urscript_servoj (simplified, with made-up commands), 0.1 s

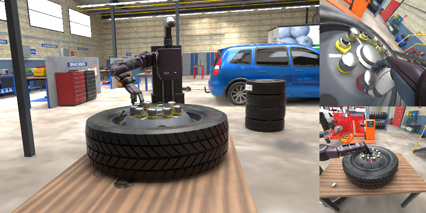R joints 75 45 -73 61 97 -58 -33, 627 -249 244, 0 0 -100, 74 67 0, 36, tips 11 15 104, 19 64 105, 6 63 105, -9 36 48, -19 35 43. Torso joints 695. Base. Camera 1972 -244 463, -98 8 -17, 9 100 -3
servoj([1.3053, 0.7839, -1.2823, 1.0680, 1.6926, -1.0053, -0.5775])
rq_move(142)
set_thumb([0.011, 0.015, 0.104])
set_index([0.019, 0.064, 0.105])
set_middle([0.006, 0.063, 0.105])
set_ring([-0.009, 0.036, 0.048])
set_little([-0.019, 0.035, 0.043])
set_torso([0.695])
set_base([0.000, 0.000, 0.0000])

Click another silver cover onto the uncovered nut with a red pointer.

servoj([1.3043, 0.7876, -1.2814, 1.0754, 1.6908, -1.0032, -0.5744])
rq_move(188)
set_thumb([0.014, 0.040, 0.097])
set_index([0.018, 0.050, 0.102])
set_middle([0.005, 0.050, 0.101])
set_little([-0.019, 0.036, 0.043])
set_base([0.000, 0.000, -0.0003])
